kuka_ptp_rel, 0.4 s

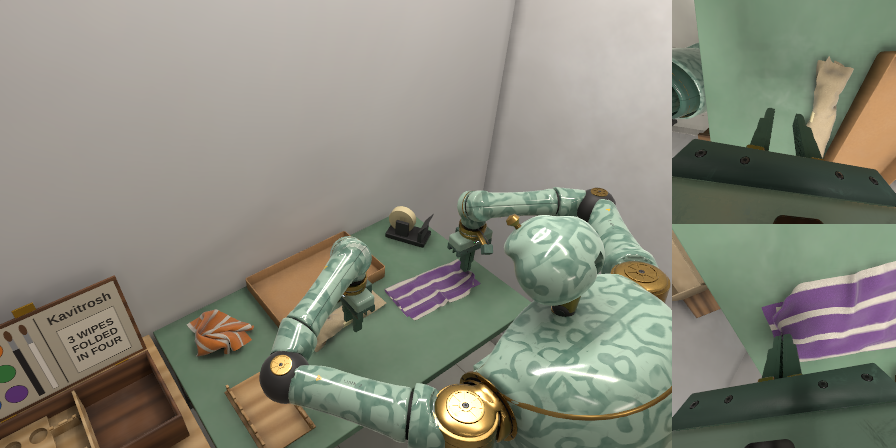R joints 98 48 -86 104 120 -109 98, 526 -227 42, 0 1 -100, 12 99 1, 1. L joints 102 41 -79 107 134 -123 17, 508 174 111, 0 -1 -100, 100 -3 0, 27. Torso joints 201. Base. Camera -165 651 1087, 64 -42 -64, -58 -82 -4

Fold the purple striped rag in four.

R: PTP_REL {A1 -1.46, A2 0.82, A3 0.43, A4 -1.04, A5 -1.44, A6 1.10, A7 -2.42}
R: GRIP(1.6)
